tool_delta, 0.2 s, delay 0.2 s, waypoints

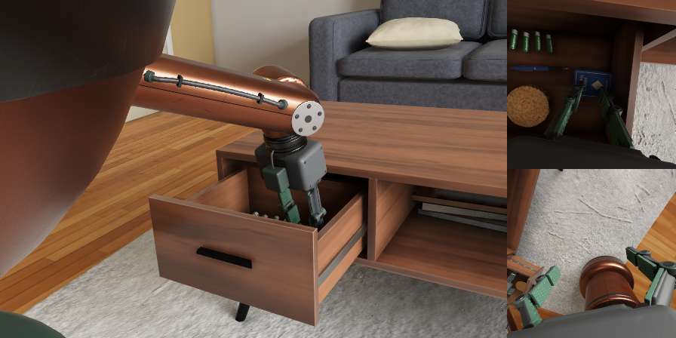R 287 54 235, 0 100 0, 23 0 -97, 138. L 69 391 748, 17 96 20, 74 1 -67, 36. Camera 713, -2 33 94, 100 6 0

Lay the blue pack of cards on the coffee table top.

R500500500500500500500 L507496501481500567540
